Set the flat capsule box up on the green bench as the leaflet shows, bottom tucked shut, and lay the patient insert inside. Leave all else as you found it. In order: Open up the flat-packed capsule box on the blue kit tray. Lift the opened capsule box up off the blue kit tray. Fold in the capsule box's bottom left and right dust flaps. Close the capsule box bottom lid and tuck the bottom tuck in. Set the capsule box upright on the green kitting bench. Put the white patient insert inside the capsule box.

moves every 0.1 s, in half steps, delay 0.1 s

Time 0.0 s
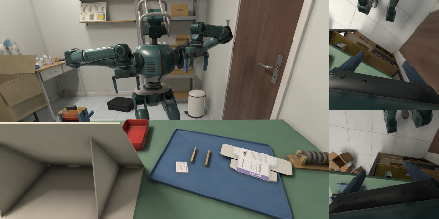C526 R445578472500600500594500534110e373535487 L541555487500600499594500534110e593512540

hold
B501501498
B503505491
B507509482
B511514473
B515519465
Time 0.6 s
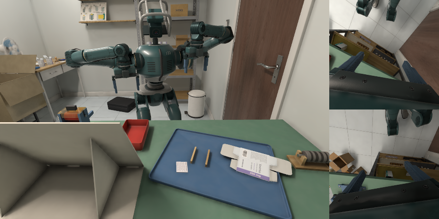C526 R445578472500600500595500530110e373535490 L541555484500600499595500531110e596512533

B518523457
B521526450
B523529444
B526532438
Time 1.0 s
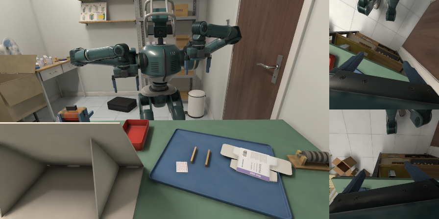C526 R444578473501600500598499518110e376535501 L541555472500600499598500518110e602512513

B528534434
B529536431
B530536428
B531537427
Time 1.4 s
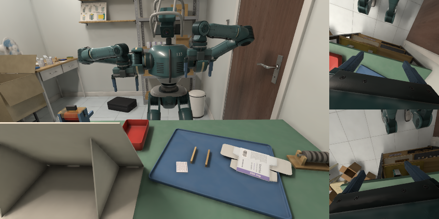C526 R444578474501600500600499499110e382535516 L538555455500600499600500499110e606512482

B531537427
B530537429
B529535430
B528533434
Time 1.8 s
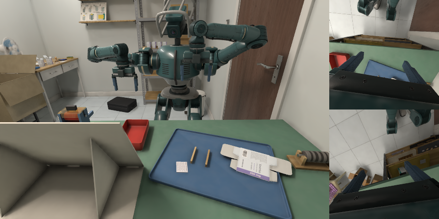C526 R443578476501600500597499478110e391535530 L531555437499600499598500478110e603512450

B526531439
B523529445
B520526451
B517521459
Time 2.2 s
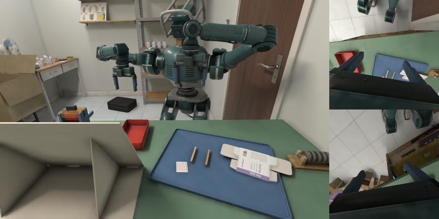C526 R443578477501600500592500461110e400535539 L523555424499600500592500461110e597512426

B514517466
B510513475
B506509484
B502504493
